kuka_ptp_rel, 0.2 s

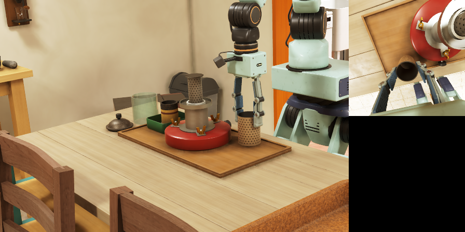R joints -29 24 -14 113 9 44 11, 452 135 89, 0 1 -100, -2 -100 -1, 61. Torso joints 349. Base. Camera 1494 1187 547, -57 -77 -29, -79 61 -7

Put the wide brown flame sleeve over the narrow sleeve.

PTP_REL {A1 -0.44, A2 -3.16, A3 -0.58, A4 -1.41, A5 -1.32, A6 4.45, A7 0.97}
GRIP(52.3)
